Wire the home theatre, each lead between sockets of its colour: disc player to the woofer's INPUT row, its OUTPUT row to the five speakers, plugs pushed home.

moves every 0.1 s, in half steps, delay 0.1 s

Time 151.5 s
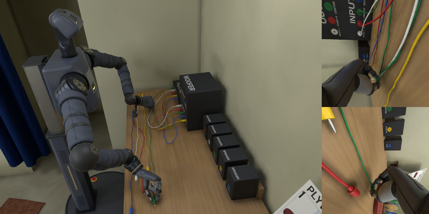C532 R477722423509570429599498510000t514536624i516558626m506544569r490540561l479540555e427633398 L466721614502570571400503500000t514463624i516441626m506456569r490460561l479460555e419649648

R532468543495464503500t501507498m500500497r500501498l500501498 L507444481503534505500m500500497
R535476546497462504500 L510446477503534505500r499499499l500499499
R535478548497462504500r499502500 L513446472503534505500
R535480548495462505500t501508498r499502500l500501500 L515450468503534505500e502464512
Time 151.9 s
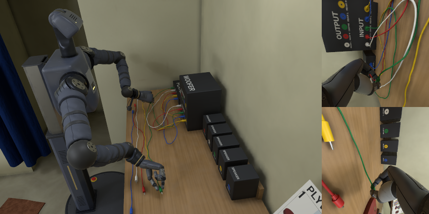C532 R485714432525569431594501534001t514535624i516558626m506544565r490541558l479540553e427630397 L468709610517569571403499524001t514464624i516441626m507456566r490460558l479460553e417641653

R537482548495462503500t502510497i502490496m500501499r499501499 L515452468503534505500e504462511
R539486549495462503500t502511497i502488496r500501498l500501499 L517456466503534505500
R539488547495464503500t502513496i502487495m500501498 L518456464503534505500
R539488547497464504500t501514495i502486495 L520458463503536505500
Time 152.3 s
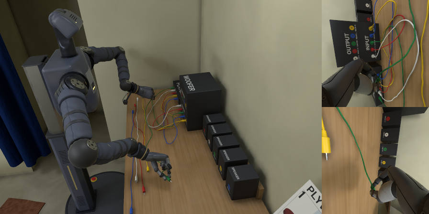C532 R493710443541567438580505559001t514535624i516557626m506545564r490542557l478541552e428629397 L472698602532568566412495548000t514464624i516441626m507456565r490459558l478459553e418633655

R539490547497462504500t502516495i503485495 L522460463503536505500
R541490547495462503500 L522462461504534503500i501508498r500499499
R541492547495462505500t502515495l500500499 L524464461504534503500t502491497i502510497m500500499l500499499
R541494547497462506500i502484494e525492510 L527466460503534505500t501492498i501508498e516462500
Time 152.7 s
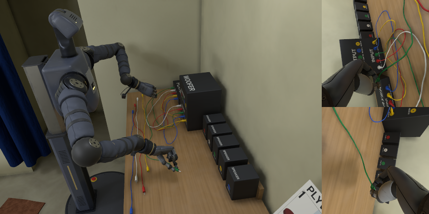C532 R503708454555566449561510579001t514536624i517558626m506545563r490543556l478542551e431629399 L477689594546567558428491568000t514464624i516441626m507456565r490459558l478459553e418627656

R542494545497462504500e528492513 L527466460503534505500r500499499
R544494543497462504500 L529468460503536505500t501493498
R544496543495462503500 L530470462503536505500t501492497i501508497
R546496544495462503500 L534472463503534505500t502490497i502509497
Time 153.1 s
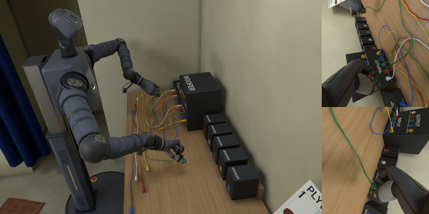C532 R512707464565567464536514592001t514536624i517558626m506545563r490543556l478542551e437628401 L483682585558567546448486585001t514464625i516441626m507456564r490458557l478458552e422619656

R548498542497464506500 L536474461503534505500t502489496i502511496m500499499
R548500540497464506500 L540478464503534505500t502487496i502512496r500499499l500500499
R549500536495464503500t503512496i501487495 L541482468503534505500t502486495i502513495
R548502528496468501500t502508498i500491497 L542488478501530504500t502485495i502515495m500500499
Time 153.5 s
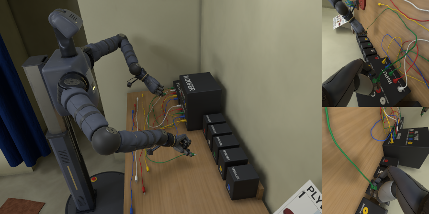C532 R523707474570569481509518598001t514536624i517558626m506545563r490543556l478542551e448624407 L491676576566568532472482594001t514464624i516441626m507455564r490457557l478458552e427612653

R542502517498474502500t502507498i500493497l501500501 L540494488501524504500
R525500508m500499501r500500501 L525498496502514502500i502514495
R508498501500496502500 Lt502489497i502510497
Rm500499502l500499501 Lt501493498i501506498
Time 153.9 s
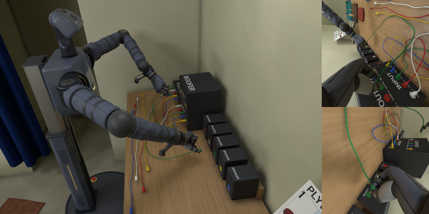C532 R532707479572569493490520598001t515535624i516558626m506545563r490543557l478542551e459615416 L499675572569569522490480597000t514463624i516441626m507455563r490457556l478458551e431605650

L498500500m500500501l501500501
L500500500r500501501
Li501507498m500501502
hold
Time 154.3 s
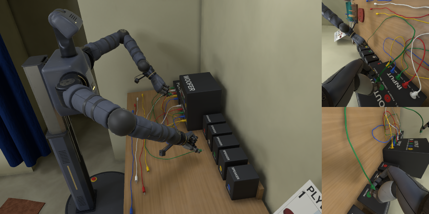C532 R531707478572570493490520598001t515535624i516558626m506544565r490543557l478541552e459614417 L499675572569569522490480597001t514464624i516441626m507455564r490457557l478458552e431605650

hold
R512516502 L514516502500500502500
R526534504500498500500 L530534503499500504500e523504481
R536540506 L538540504499500506500
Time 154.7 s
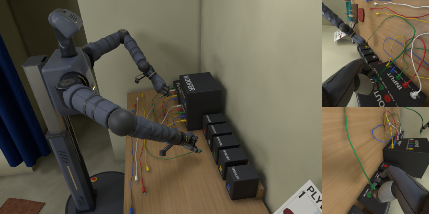C532 R532708479572570493490520598001t515535624i516558626m506544565r490543557l478541552e460615418 L500676572569570522490480597000t514464624i516440626m507456565r490458557l478458552e432605649

R538536504 L540534504499500506500
R534524503 L534524503
R528512502 L528514502
R522504501 L522504503
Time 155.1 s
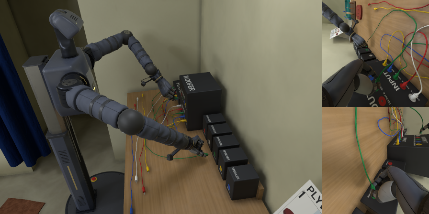C532 R540716480571570494489520597001t515535624i516558626m506544565r490543557l478541552e466620425 L508684573566572521491480598000t514464624i516440626m507456565r490458557l478458552e437605645

R520502501 L518500503
R516500500 L516500502
R512500502 L514500500
R510498502 L510498500
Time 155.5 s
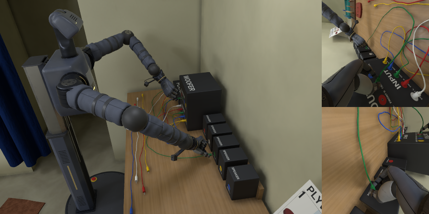C532 R544716480571570494489520597001t515535624i516558626m506544565r490543557l478541552e468620429 L513684574566572521491480598000t514464624i516440626m507456565r490458557l478458552e439605643

R508500501 L508498501
Rt499507498i501492498r500500501
Li501509497l500501501
R502500498 Lt500491498i501510497
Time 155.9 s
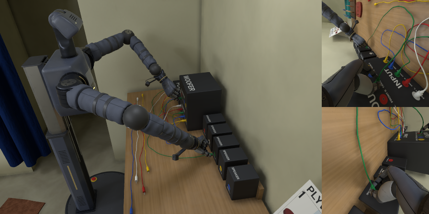C532 R546716480572570494489520597001t515535624i516558626m506544565r490543558l478541552e469620431 L514684573566572521491480598000t515463624i516440626m507456565r490458557l478458552e440604642

Rt500509497i502491497r500500499 Lt500489497i502511496m500499499r500499499l500500499
Rt500513496i502487496 Lt501485495i503515495
Rt502522492i504478491 L504500503500502500500t502475489i505525489r499500500l501500500
R504500499500498500500m500501499l501501500 Lt504464481i507535480
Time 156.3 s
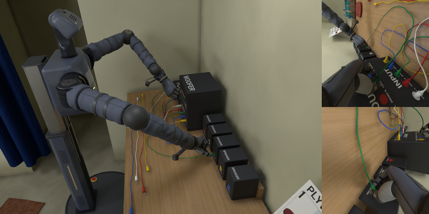C532 R546716480572570494489520597001t515535624i516558626m506544565r490542557l478541552e469620430 L514684573566572521491480598000t515463625i516441626m507455564r490457557l478459552e440604642

Rt502523491i504476490m500501498l500501499 Li507536480
R506500501t503526488i505473487r500501499 L506500503m500500499r500499499l500499499
R508500501t503530486i505470485 L508500503
R510500500500498500500t504533484i505467482 L512500504500502500500i507536479
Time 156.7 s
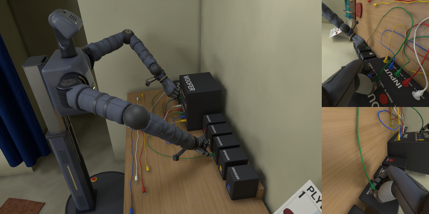C532 R546716480572570494488520597000t514536624i518557626m506545563r490543557l478542551e470619431 L514684574566572520492480598000t515462624i516441626m507455564r489457557l478459552e440603641

R516500499500496500500t505535481i506464479 L517502505500506500500
R524500500500492500500 L525502508500508500500e510478485
R530502501500492500500e511506522 L529504509500508500500e516476478
R531500499498492498500e509510518 L533502511500508498500e516470474
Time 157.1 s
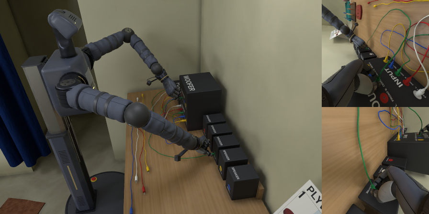C532 R548716480571570497485519597000t514537624i517557626m506545563r490543557l478542551e471619434 L516684574566573518495480598000t516462624i516441626m507455563r490457556l478458551e441600640

R529502498e506506515 L533502511e511480479
Re504504511 Le508492487
Rt504533483i507462478r500500499
hold
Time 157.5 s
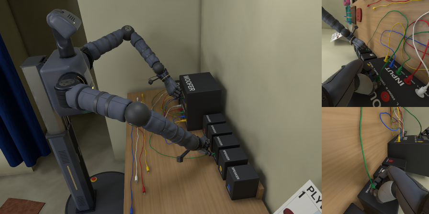C532 R549716480572570500481520596000t516538623i517558626m506545563r490543557l478542551e472620435 L517684574567573515499481598000t517461624i517441626m507455563r490457556l478458551e443596636

hold
hold
R512502498500502500500 L512502504
R504502499 L504502501
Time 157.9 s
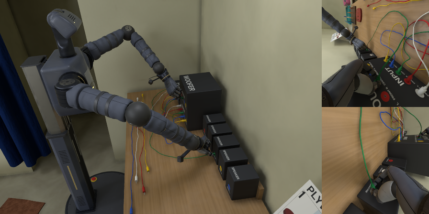C532 R549716480572570500481520596000t516538623i517558626m506545563r490543556l478542551e472620436 L517684574567573515499481598000t517461624i517440626m507455563r490457556l478458551e443596636

R500500500e492504485 L500500500
R496500499t503526488i505470485 L498500500t502473487i504528486
Rt501509497i501489497 L498500500t501491497i501510497
Rt501500500i500501500 Lt501501500i500499500
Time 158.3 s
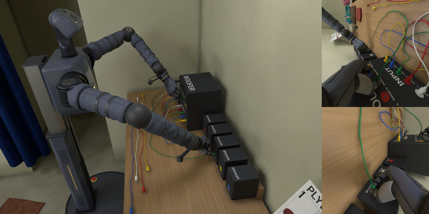C532 R549716480572570499482520596000t515538623i516558626m506545563r490543556l478542551e471620433 L517684574567572515499480598000t516461624i517441626m507455563r490457556l478458551e442599639

Rt501498500i500502500 Lt501502500i500498500
Rt501497500i500503500 Lt501503500i500497500
Rt501497499i500503499 Lt501504500i500497500
Rt500493500i499506499m500498503r500498504l501498502 Lt499507500i499495499m500501505r500502504l501502502
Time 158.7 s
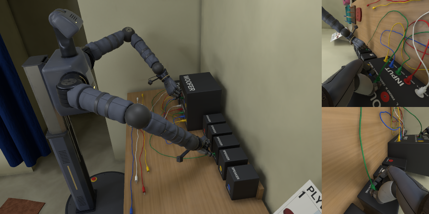C532 R549716480572570499482520596003t515535624i516561626m506545563r490543556l478542551e471620433 L517684574568572515499480598003t517464624i517437626m507455563r490457556l478458551e441599640

Rt499495500i499504499m500499504r500499503l501497503 Lt498506500i499498499m500500506r500501504l500501503
Rt499496501m500499508r500498507l500499504 Lm500500506r500501505l501502506
Rr500500504l500500503 Lm500500503r500500502
R498498500i500499500r500500504l500500502 L498496500t499501500m499500502r500500502l500500503
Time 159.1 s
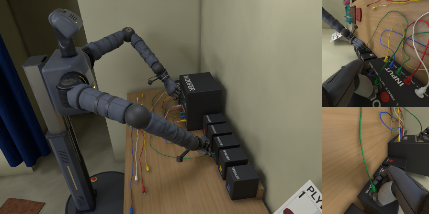C532 R548716480572570499482520596011t515529624i515566625m506543568r490541560l478539554e471620433 L517684574568572516499480598011t516471624i516434625m507455569r490458560l478460555e441599640

R494488499m500500502r500500502l501500502 L494486499m499500502r500500502l500500502
R486476498t500503500i500496500m500500503r500499503l501500504 L486476500t500498500i500503500m500501504r500502504l500500502
R472474498500504500500t501509498i501492498m500500502l501500503 L476474508500496500500m500501504
R458480497502508498500t500503500i500497500m500500502 L465476519498490500500t500499500i499500500
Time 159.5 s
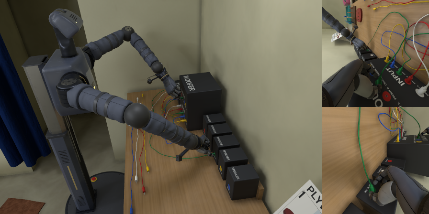C532 R547714480572570499482520596010t515529624i515565625m506543572r490541564l479539557e470618431 L516681574568572516499480598011t515471624i516434625m506456572r490459564l478461558e440598640

R446486498502518498500t501509497i501491497m500500499r500500499 L453486539498482498500t501491498i501508498m500500499r500500499l501500500
R441492499504526499500t499497501i499502501m500500501r500500501 L447496556499474496500t500499500i500502500m500499500r500500501l501500501
R439494499505530497500t501506498i501494498m500500499r500500499l500500499 L443504566497468495500t500493498i501508498m500500499r500499500l501500500
R440496497505532497500t499495502i499505502m500500501r500500501l500500501 L443510570497464495500t499504501i499497501m500500501r500500501
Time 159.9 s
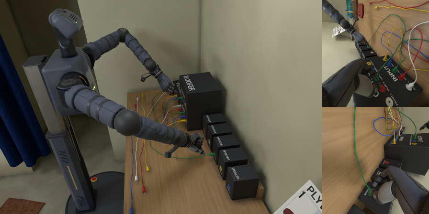C532 R537711479572569491495518598000t516536623i516557624m507543573r490540565l479539559e461619419 L506678582566571523486481597002t516465623i516440624m506457573r490460565l479461559e429604651

R440496495505534497500 L442514572497462495500t500494499i501505499m500500499r500500499l500500499
R442496495505534497500l500500501 L444518572497462493500t499505501i499496501m500500501r500500501l500501500
R442498495505534497500 L446522573499464494500t500503501l500500501
R442498497505536495500e474524488 L448524573499464496500i499496501r500500501l500500501
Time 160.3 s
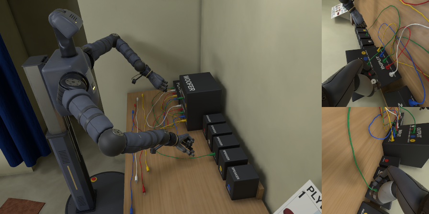C532 R523710478569568476519515597005t515532624i515562626m507543574r490540566l479539560e448631409 L494681598560570539459485590000t515464623i516442624m506456573r490460566l479461559e411614661

R442500497505536495500e481522493 L448526573497462495500
R444500497505534497500 L448526573497462495500
R442504495505534497500 L450528573499462496500
R442504497503534496500 L452530573499462496500
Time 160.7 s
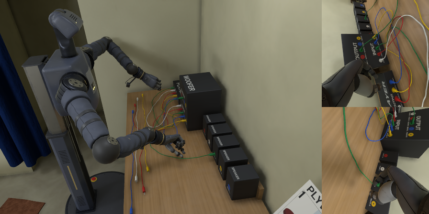C532 R510710476563568461544510589006t515531625i515562626m507543574r490540566l479539560e443636407 L482686615550569553435489576006t515468624i515438625m506456574r490460567l478461560e396619665

R442504497503534496500 L452530572497464495500
R444504497505536497500 L452532572497464495500
R442504495505536497500 L452534573499462496500
R442506495502534498500 L452536573499462496500
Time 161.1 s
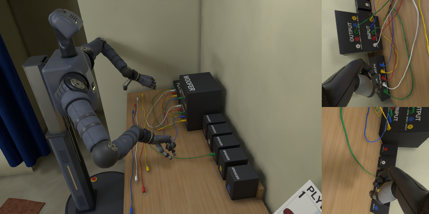C532 R498710475553568449566506575006t515531625i515562626m507543574r490540566l479539560e441643409 L471693631536569563417493555006t515468624i515438625m506456574r490460567l478461560e385619666

R444506495502534498500 L452538572497462495500
R444506495505534497500e502536525 L454540572497462495500
R444508495505536497500 L456542572497464495500
R444510495503536496500 L457546568497464495500
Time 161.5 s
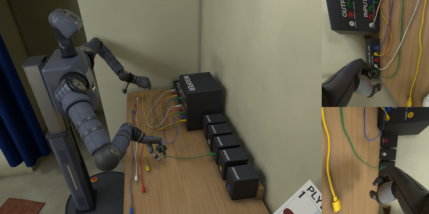C532 R485712473540569439583502556006t515531625i515562626m507543574r490540566l479539560e441651413 L460701647520569570405497530006t515468624i515438625m506456574r490460567l478461560e379619666

R444514495503534496500 L460550563499462496500e516508500
R446514494505534497500 L467552556499462496500e531514499
R456520495504530499500 L480548539499468496500
R466524497502524498500 L489542521499476496500
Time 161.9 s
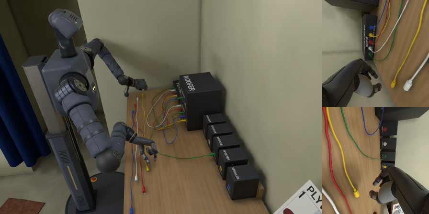C532 R472714472525570433594498533006t515531625i515562626m507543574r490540566l479539560e439660418 L451712661503570571400501502006t515468624i515438625m506456574r490460567l478461560e381621666

R480516497500514500500 L495524507498486498500
hold
hold
hold
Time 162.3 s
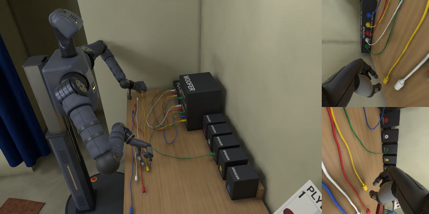C532 R467717472517571431598497522006t515531625i515562626m507543574r490540566l479539560e437664421 L449717664496571570401503491006t515468624i515438625m506456574r490460567l478461560e386624666

R502516500 L502516502
R502532498 L502532502500498500500
R502536498 L500536500
R500530500 L500530500
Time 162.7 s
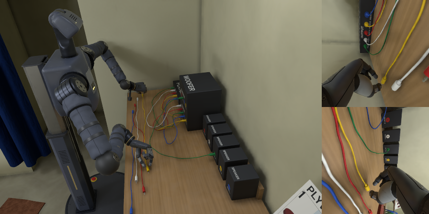C532 R467721471517571431598497522006t515531625i515562626m507543574r490540566l479539560e436665421 L449721664495571570401503490006t515468624i515438625m506456574r490460567l478461560e388626665

R498522500 L500522500
R498514500 L500512500
R500506500 L500506500
R500504500500500500500t502500500
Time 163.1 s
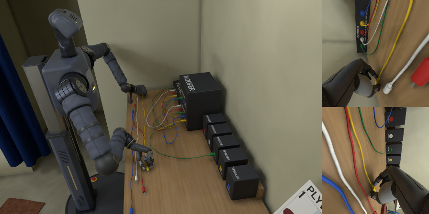C532 R467725471517571431598497522006t513531624i515562626m507543574r490540566l479539560e435666422 L449725664495571570401503490006t514468624i515438625m506456574r490460567l478461560e391629664

Lt502501500
Rt502505500i501495500 Lt502496500i500503500
Ri501494500 Lt502495500i501504500
Rt502506500i501493500
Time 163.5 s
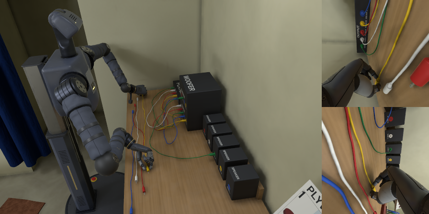C532 R467725471518570431598496522004t513533625i515561626m507543574r490540566l479539560e435667422 L449725664495571571401504490005t513468624i515439625m506456574r490460567l478461560e391629664

Rt501506500i501492499 Lt502495500i501505500
Rt501503499i501494498 Lt502500500i501506500
Rt502508497i502489496m500500498r500500498l500500499 Lt502496499i501504499r500500499
Rt503513495i503483494m500500497r500500497l500500497 L498506502500500502500t502491497i502509496m500500497r500500497l501500498
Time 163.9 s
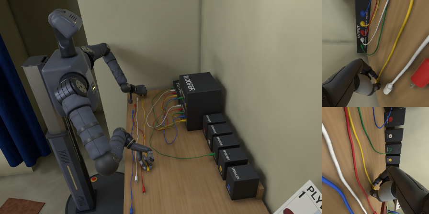C532 R467725471518570431598496522001t514535625i515560627m507543574r490540566l479539560e435667422 L449725664496571571401504490002t514466625i516441626m506456574r490460567l478461560e391629664

Rt502515495i503482493m500500497l501500497 Lt502485495i502513494l501500497
Rt502513495m500500497r500500497 L498504500i502514494m500500497r500500497
R498494498500498502500m500500497r500500497l501501497 L496494497500502502500m500500497r500500497l501500497
R503482496499494504500m500500497e508484489 L497480495500506502500m500500497r500500497
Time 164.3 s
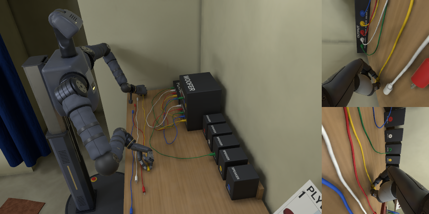C532 R468725471518570431598496522000t514537624i516559626m507543571r491540563l479539557e435667422 L449725664495570571401503490000t514463624i516441625m506456571r490460563l479461557e391629664

R515468494498486502500t502512496i503486495m500500497r500500497l500500498e513468480 L502460486502514502500t502489496i502512496m500500497r500500497l500500498
R524462492498478502500t501508498i501490497m500500497r499500497l500500498 L508446473502522502500t501493498i501507498m500500497r500500497l500500498
R530464487495474503500t501507499i501492498m500500497l500500498 L513440455504528503500t502495499i501506499m500500497l500500498
R537468484495472503500r500501498 L517438442503532505500m500500497r500499498l500499498
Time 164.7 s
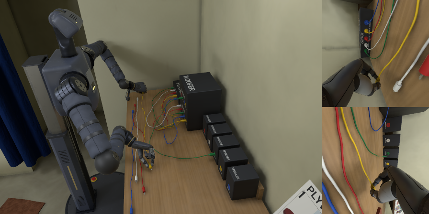C532 R471718470525570433594498534001t514535624i516558626m507544567r490540559l479540554e437661418 L450716660503570572400502502001t514464624i516441625m507456567r490460560l479461554e386624666

R541474484497470504500m500501498l500501499 L524440427503534505500
R543478484497470504500m500501499r500502500 L529442416503534505500t501493498i501507498r500498499l500499499
R543482484495470503500t502510497i502490497r499502500 L530448410503532505500t500493498i501506498
R545484483495470503500t502511496i502489496m500500499r499501499 L533452408503532505500l500499500
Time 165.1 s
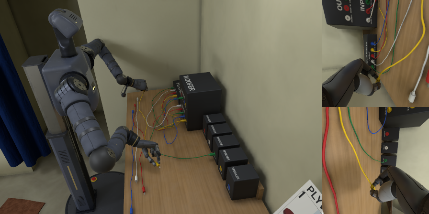C532 R481713467538568437585502553001t514535625i516558626m507545565r490542558l479541552e437650410 L456703643518568571404498527001t515465624i516442626m507456565r490459558l478460552e382621666

R545486483495470503500t502513496i502488496l500501499 L533456408503532505500e539504498
R547486483498470502500t502514495i502486495m500500498r500501498 L533460406502534502500e549500496
R547488483498470502500t502515495i502485495 L535462404502534502500e558502493
R547488483497468504500t502516494i502484494 L535464404503532505500e564508490
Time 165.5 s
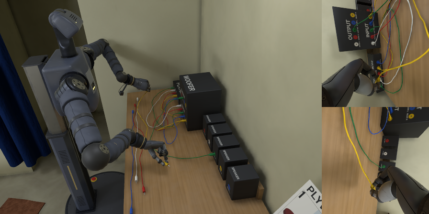C532 R491710464549567445571506571001t514535624i516558626m507545563r490543556l478542551e435639403 L464694623534567566413494550001t514465624i516441626m507456565r490458558l478459553e390622666

R547492483495468503500t502515495 L537466405503532505500e571508485
R547492483495470503500i503484494 L537468403503532505500e578506480
R547492483497470504500 L537468403503532505500e581500476
R547492483497470504500 L537470405501534504500e580490470
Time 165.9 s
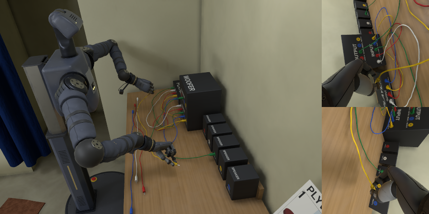C532 R502708460559567455552511585000t514536624i516558626m507545563r490543556l478542551e432631400 L473687602546567558428490569001t514465624i516441626m507456565r490458558l478459553e405623662

R547494483497470504500 L541472405501534504500
R547496483495470503500 L541474405503532505500
R549496485495470503500 L543474404504532503500t502491497i501508497
R549498487497470504500t502513496i502486495 L545476406502534502500t502493498i501506498m500499499r499499499l500500499e575474449
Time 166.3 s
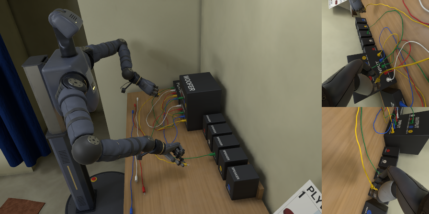C532 R512707457566567467532515594000t514536624i516558626m507545563r490543556l478542551e431626398 L482681580557567547447486584001t514465624i516442625m507456565r490458558l478459553e423621655

R551498488497468504500t501508498i501491497 L547478406501534504500t501491497i501508497e571470446
R550498490497468504500t501507498i500492498m500500501 L548480410503532505500t501490497i501509497m500499498r500499498e565472445
R548498491498472502500t502509497i501492497r500499501 L547484422503530505500t501489496i501511496e552474453
R546498491496474501500i501491497l500499501 L542486436501530504500t502487496i502513496
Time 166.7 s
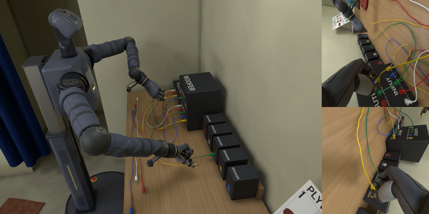C532 R523707455570569482509517598001t514535625i516558626m507545563r490543556l478542551e439620401 L492676560565568534470482594001t514464624i516441625m507455564r490457556l478459552e439615643

R544500491496476501500t501508498i501492497m500500501 L540492454502528502500t502486495i502514495
R546498491496476501500 L537496471502526502500l500499499
R531502495497484504500 L526500486500516502500t502487496i502513496
Rm500500501r500500501 L511500496t502489496i502511496
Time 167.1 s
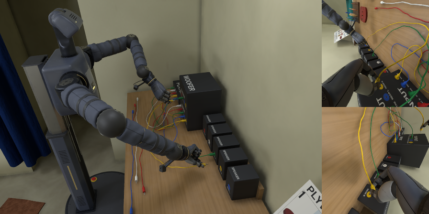C532 R533706454572569493491520598001t515535625i516558626m507545564r490542557l478541552e452610410 L501675550569569522489480597001t514464624i516442625m507455563r490457556l478458551e446610636

R500502500 L500500500500502500500t501493498i501507498
Lt501494499i501506498r500500501l501501501
Lm500501501
Lm500501502
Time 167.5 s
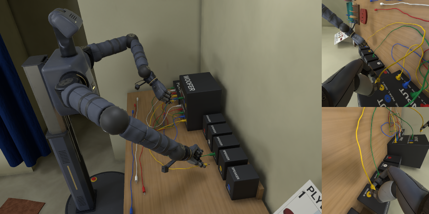C532 R534707454572569493491520598001t515535625i516558626m507545565r490542558l478541552e455609412 L501675550569569521490480598002t514465624i516442625m507455563r490457556l478458551e446609635

Lt501493498r500501501l500500501
hold
L500500500
R510512502e506520503 L512512502500498502500
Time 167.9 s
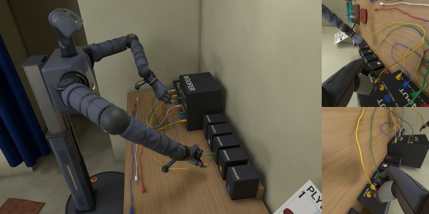C532 R534707454572569493491520598001t515535625i516558626m507545565r490542558l478541552e455609412 L502675550569569521490480598001t514464624i516441626m507456565r490458557l478459552e446609636

R524530504500498500500 L526530502499496504500
R534538505 L536538504499496504500
R538536506e524542526 L538536502499496504500
R534526503e519540521 L536526504499498504500
